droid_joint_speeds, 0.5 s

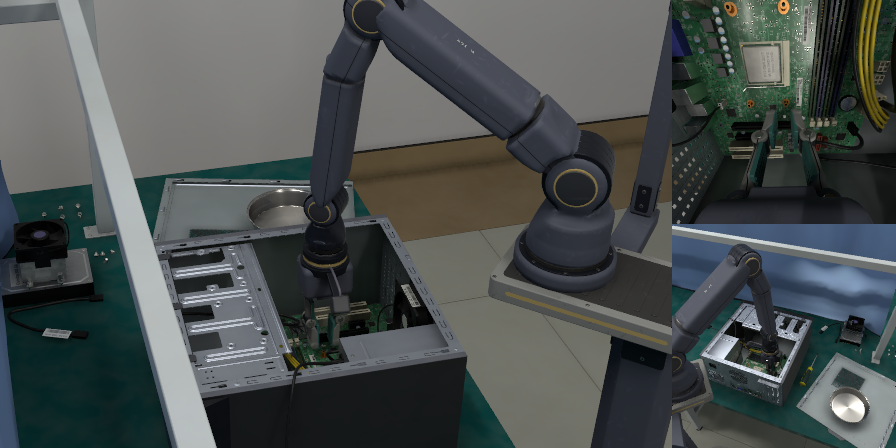R joints -12 51 -1 123 3 6 55, 428 64 43, 0 0 -100, 72 69 -1, 17. Camera -169 1217 1068, 38 -75 -54, -88 -47 3

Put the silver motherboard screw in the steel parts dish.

[0.01, 0.07, 0.00, -0.03, 0.00, -0.04, 0.00, 0.82]
